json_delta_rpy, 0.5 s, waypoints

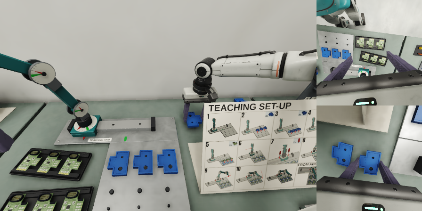R 527 -322 36, 0 0 -100, 25 97 0, 71. L 360 260 308, 0 0 -100, 0 100 0, 128. Base. Head -18 41. Camera 150 -25 514, 72 -23 -66, -30 -95 0

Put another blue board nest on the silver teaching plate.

{"right": {"position": {"x": -1.0, "y": 90.0, "z": 46.0}, "rotation": {"roll": 0.0, "pitch": 0.1, "yaw": 0.0}, "grip": 0.47}, "left": {"position": {"x": 0.0, "y": 0.0, "z": 0.2}}, "head": {"pan": -0.1, "tilt": -0.1}}
